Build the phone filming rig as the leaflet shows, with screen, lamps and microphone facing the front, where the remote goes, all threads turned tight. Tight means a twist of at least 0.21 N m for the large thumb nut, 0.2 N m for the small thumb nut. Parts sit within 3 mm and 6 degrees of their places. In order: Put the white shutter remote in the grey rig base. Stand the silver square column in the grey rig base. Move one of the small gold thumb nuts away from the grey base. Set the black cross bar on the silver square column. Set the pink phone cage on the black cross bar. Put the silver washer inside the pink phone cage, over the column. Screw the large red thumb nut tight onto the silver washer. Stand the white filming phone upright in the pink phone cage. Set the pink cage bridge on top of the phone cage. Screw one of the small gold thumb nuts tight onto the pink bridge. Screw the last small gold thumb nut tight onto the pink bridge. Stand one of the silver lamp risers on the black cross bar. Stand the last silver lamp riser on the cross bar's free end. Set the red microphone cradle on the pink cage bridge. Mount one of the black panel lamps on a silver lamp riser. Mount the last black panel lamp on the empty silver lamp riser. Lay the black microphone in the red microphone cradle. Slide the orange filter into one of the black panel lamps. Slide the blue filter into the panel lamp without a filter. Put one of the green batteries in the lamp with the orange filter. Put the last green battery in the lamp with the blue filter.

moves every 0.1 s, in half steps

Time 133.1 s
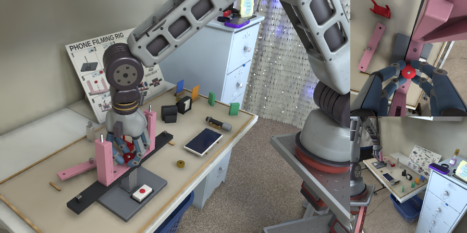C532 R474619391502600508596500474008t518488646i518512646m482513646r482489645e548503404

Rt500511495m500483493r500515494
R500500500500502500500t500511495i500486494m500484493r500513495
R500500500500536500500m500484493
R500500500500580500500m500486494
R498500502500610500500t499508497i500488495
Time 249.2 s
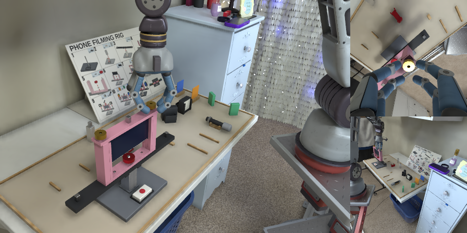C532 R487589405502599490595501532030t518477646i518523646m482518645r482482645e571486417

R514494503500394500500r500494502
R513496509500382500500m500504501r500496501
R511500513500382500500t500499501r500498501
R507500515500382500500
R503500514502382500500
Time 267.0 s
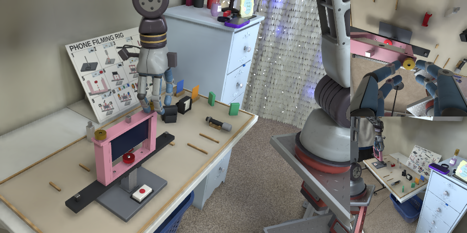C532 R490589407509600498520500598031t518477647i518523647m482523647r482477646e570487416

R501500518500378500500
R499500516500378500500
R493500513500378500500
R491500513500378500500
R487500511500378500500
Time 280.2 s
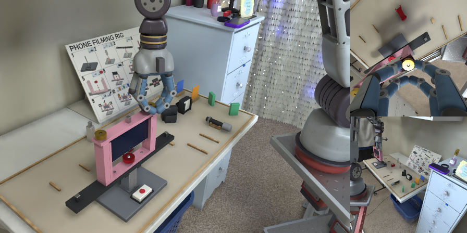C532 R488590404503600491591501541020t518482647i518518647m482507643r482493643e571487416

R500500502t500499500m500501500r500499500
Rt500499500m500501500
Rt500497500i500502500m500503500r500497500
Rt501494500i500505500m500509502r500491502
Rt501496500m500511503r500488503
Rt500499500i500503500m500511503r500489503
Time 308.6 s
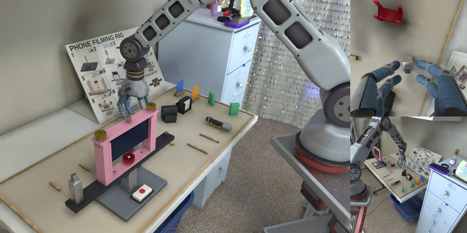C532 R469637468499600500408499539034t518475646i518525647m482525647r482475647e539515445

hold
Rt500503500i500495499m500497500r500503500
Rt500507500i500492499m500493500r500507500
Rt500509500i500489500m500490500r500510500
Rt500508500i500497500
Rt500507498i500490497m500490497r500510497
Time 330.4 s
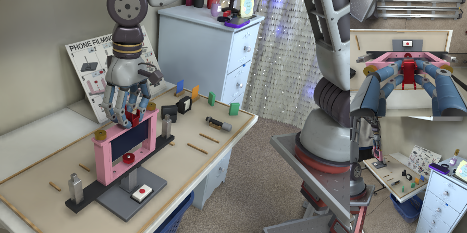C532 R474590392499600497445497417020t518483647i518519647m482518647r482482646e561493409

Rt500495500i500504500m500505500r500496500
Rt500490500i500509500m500510500r500490500
Rr500492500
Rt500496500i500504500m500505500r500495500
Rm500501500
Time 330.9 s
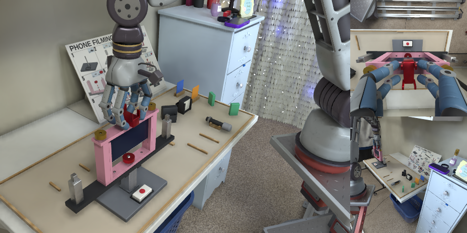C532 R474590392499600497445497417038t518473646i518527646m482527646r482473646e561493409

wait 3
R500494500t500497500i500503500m500503500r500497500
R500486500
R500472500
R500462502
R503454512500496500500
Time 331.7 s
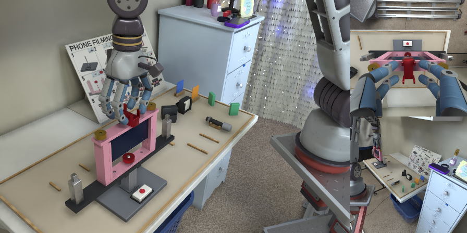C532 R474586392499600497445497417043t518470646i518530646m482530646r482470646e562492410

R508454529500492500500
R516462557500486500500
R522476582500480500500
R528494604502474500500
R531506615502470500500
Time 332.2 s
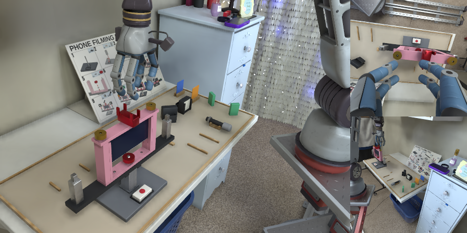C532 R478578408499600497457497410044t518470646i518530646m482530646r482470646e569488416

R533522621502470500500
R531534619502470500500
R529548613502472500500
R528558606502472500500
R528568602502474500500
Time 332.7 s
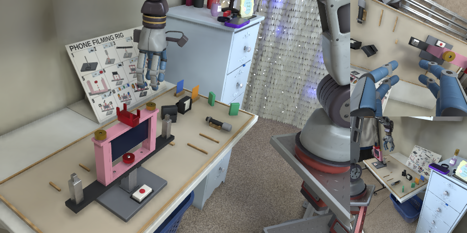C532 R486587437499600498482498402044t518470646i518530646m482530646r482470646e572486426

R528574601502474500500
R528576601502476500500
R526578598502474500500
R526576598502474500500
R526576598502474500500
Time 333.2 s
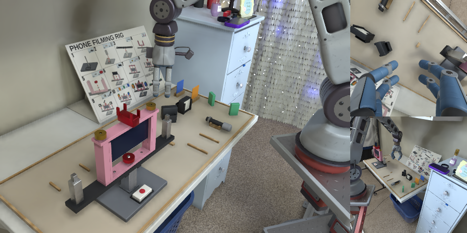C532 R492606462500600498504498400044t518470646i518530646m482530646r482470646e566491437

R526576600504476500500
R527576596504476500500
R524570584502478500500
R521562570502482500500
R512550547502488500500
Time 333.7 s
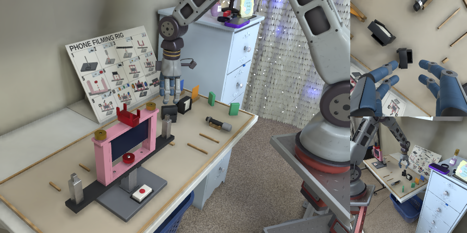C532 R499624484500600500524500403044t518470646i518530646m482530646r482470646e560498451

R508538527
R503524510
R500514504
R498506500
hold
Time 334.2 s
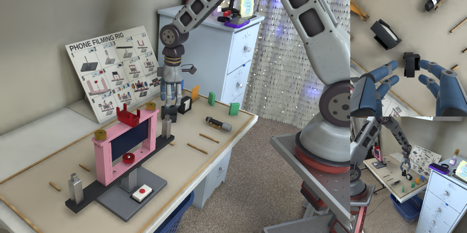C532 R500630488500600500526500403044t518470646i518530646m482530646r482470646e558501454

R500500498
hold
hold
R500506500
R500514500
R502526500
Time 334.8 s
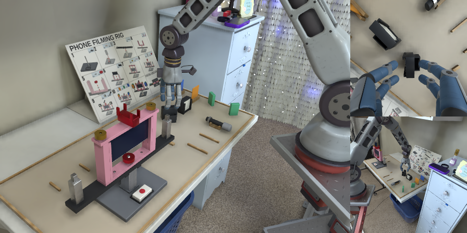C532 R499632488500600500526500403044t518470646i518530646m482530646r482470646e557502454

R502532500
R500528500
R500520500
hold
hold
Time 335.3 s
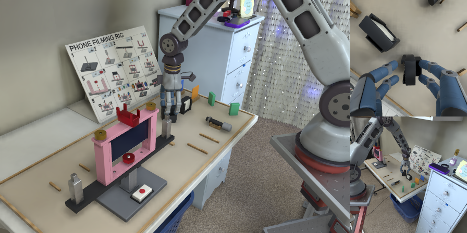C532 R500637488500600500526500403044t518470646i518530646m482530646r482470646e554505456

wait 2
Rt500501500i500499500m500498500r500501500
Rt500505500i500495500m500495500r500505500
Rt500508500i500492500m500492500r500508500
Rt500510500i500489500m500490500r500510500
Rt500501500i500496500m500496500r500504500
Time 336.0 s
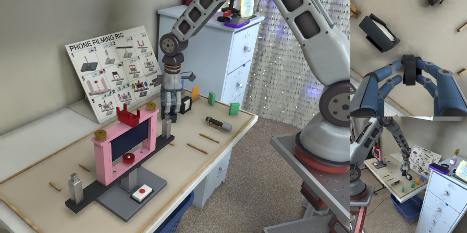C532 R500637488500600500526500403026t518479647i518522647m482522647r482478646e555504456

Rt500507498i500489497m500489497r500510497
Rt500517493i500477490m500477490r500523491
Rt500526488i500465482m500465482r500535482
Rt500525488i500465481m500465481r500535481
hold
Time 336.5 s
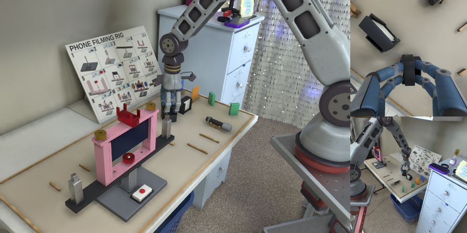C532 R500637488500600500526500403016t517485644i518517645m482518645r482480645e554505456

Rt502519490i500468482r500534482
Rt502519491i500468483m500467483r500534483
Ri500469483
hold
R500496500
R500490500
R496478494500502500500t502518491i500469484m500468483r500533483
R493462485500508500500
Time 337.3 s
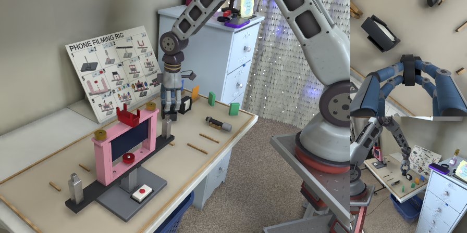C532 R500635488500600500526500403016t517486644i518518645m482518645r482480645e555503455

R483446467500518500500
R472436446500530500500
R462436423500542500500
R455438408500550500500
R450440400500556500500
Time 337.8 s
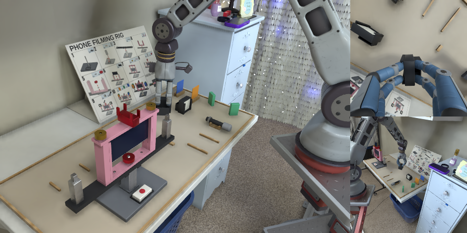C532 R492621473499600501497501400016t517486644i518517645m482518645r482480645e559497444

R450440398498556500500
R450440398498556500500
R450440398498556500500
R450440396500556500500
R452440398500556500500
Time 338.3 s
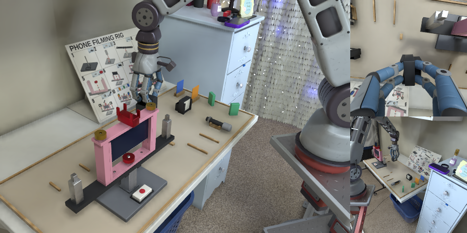C532 R479605447500600501451500413016t517486644i518517645m482518645r482480645e559494431

R450442398498556500500
R450442398498556500500
R450440398500556500500
R450440398500558500500
R450442398498558500500
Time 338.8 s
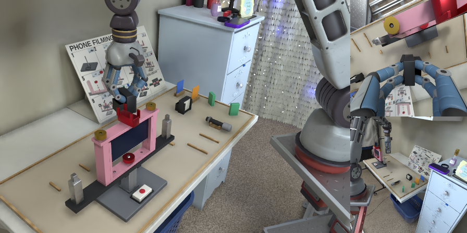C532 R467590421500600501415500447016t517486644i518517645m482518645r482480645e556495420

R448446398498558502500
R448456396500558502500
R448472392500558500500
R446492389500560500500
R444508389500562500500
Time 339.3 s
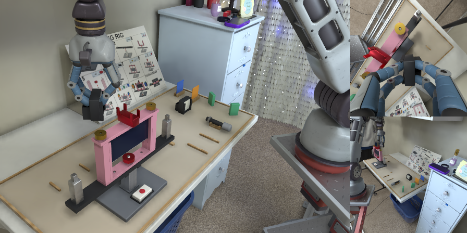C532 R455581397500600501401500490016t517486644i518517645m482518645r482480645e546504408

R453520388500562500500
R465528387498562500500
R486530391498560502500
R508534400500556502500
R520532421500544502500
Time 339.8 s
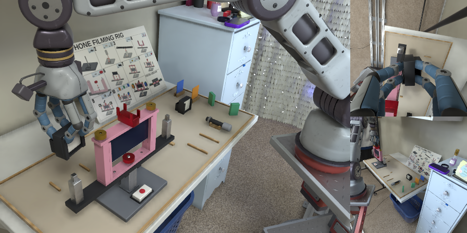C532 R447587366500600500411500546016t517486644i518517645m482518645r482480645e537517395

R522530446500530500500
R514522471498518500500
R507514489
R502506498
hold
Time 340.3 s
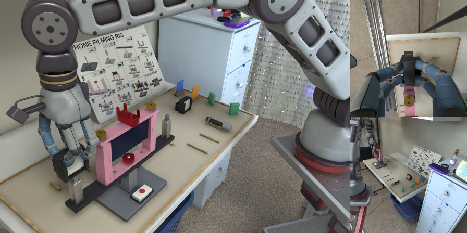C532 R451593359500600500419500559016t517486644i518517645m482518645r482480645e538517391

R500500500
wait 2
R500504500
R500508500500500502500
R500510500
R500508500
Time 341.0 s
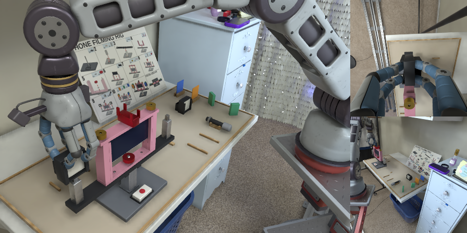C532 R451594359499600499419500559016t517486644i518517645m482518645r482480645e539516391

R500510500
R502508500
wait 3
R500504500
R500500500
R500496500i499469483m499468483r499533483
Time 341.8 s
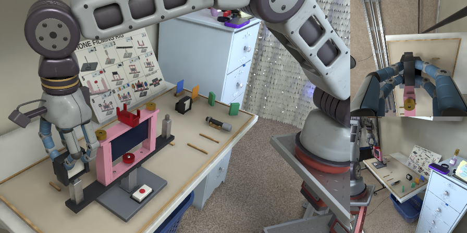C532 R451595359499600499419499559016t517486644i518517645m482518645r482480645e539516391

R502494500i499469483m499468483r499533483
Ri499469484m499468483r499533483
R500500500i499469484m499468483r499533483
Ri499469484m499468484r499533483
Ri499469484m499468484r499533483
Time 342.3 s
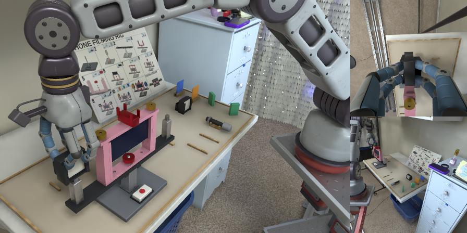C532 R451594359499600499419499559016t517486644i518517645m482518645r482480645e539516391

Ri499469484m499468484r499533483
Ri499469484m499468483r499533483
Ri499469484m499468483r499533483
R502500500i498469484m499468484r498533483
Rt503518491i498469484m498468484r498533483
R504498500i498469484m498468484r498533483
Ri498469484m498468484r498533483
Rt502518491i498469484m498469484r498534483
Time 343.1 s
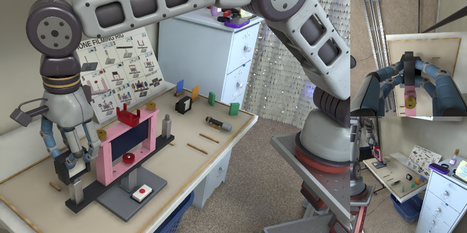C532 R451594359499600499419499559016t517486644i518518645m482517645r482479646e539515391

Ri498469484m498469484r498534483
Ri498469484m498469484r498534483
R500500500500498498500i498469484m498469484r498534483
Ri498469484m498469484r498534483
R498502502500496498500i498469484m498469484r498534483
Ri499469484m498469484r498534483
Ri499469484m499469484r499534483
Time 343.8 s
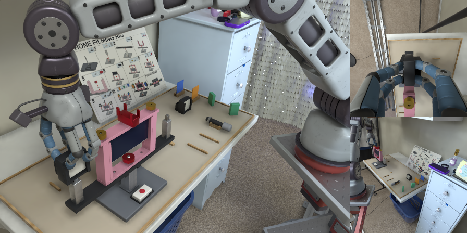C532 R451594359500600500418500557016t517486644i518518645m482517645r482479646e538516391

Ri499469484m499469484r499534483
Ri499469484m499469484r499534483
Ri499469484m499469484r499534483
Ri499469484m499469484r499534483
R500500498500500502500i499469484m499469484r499534483
R500502498i499469484m499469484r499534483
R500504500i499469484m499469484r499534483
R500506500i499469484m499469484r499534483
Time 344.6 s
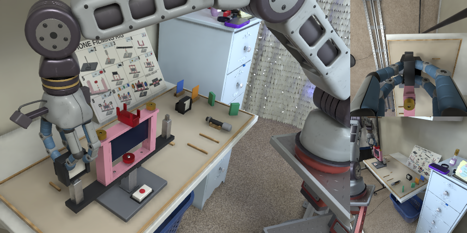C532 R451595359499600500418500557016t517486644i518518645m482517645r482479646e539516391

R500504500i499469484m499469484r499534483
R500502500i499469484m499469484r499534483
R500502500i499469484m499469484r499534483
Ri499469484m499469484r499534483
Ri499469484m499469484r499535483
Ri499469484m499469484r499535483
Ri499469484m499469484r499534483
R500502500i499469484m499469484r499534483
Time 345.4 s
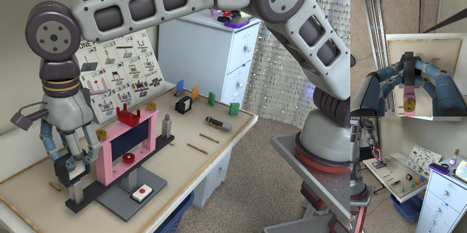C532 R451596359499600500418500557016t517486644i518518645m482517645r482479646e539516391

R500506500i499469484m499469484r499534483
R500512500i499469484m499469484r499535483
R500514500i499469484m499469484r499535483
R500514500i499469484m499469484r499535483
R500510500i499469484m499469484r499534483
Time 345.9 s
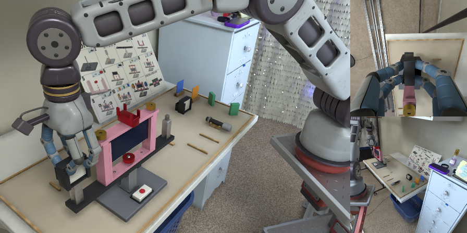C532 R451598359500600500418500557016t517486644i518518645m482517645r482479646e538517391

Ri499469484m499469484r499534483
Ri499469484m499469484r499535483
Ri499469484m499469484r499535483
Ri499469484m499469484r499535483
Ri499469484m499469484r499535483
Rt501509496i499483493m499483493r499519493
Rt500499500i500499500m500499500r500501500
Ri500501500m500501500r500500501
Rr500501500
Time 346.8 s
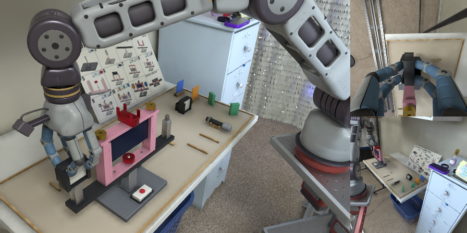C532 R451599359499600499418500557019t517484644i518519645m482518645r482477646e538517391

Rt500499500r500501500
Ri500500499m500501500r500500499
Rt500494500i500504500m500505500r500496499
Rt501488501i500509500m500509500r500493499
Rt501488502i500509501m500508501r500493500
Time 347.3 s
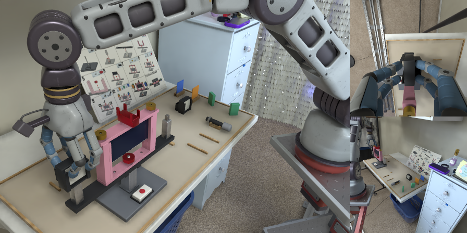C532 R451599359499600499418500557026t517480645i518522645m482522645r482475646e538517391

Rt501494502i500505501r500497501
Rr500500501
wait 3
R500496500
R500488502t500499500
R502474506
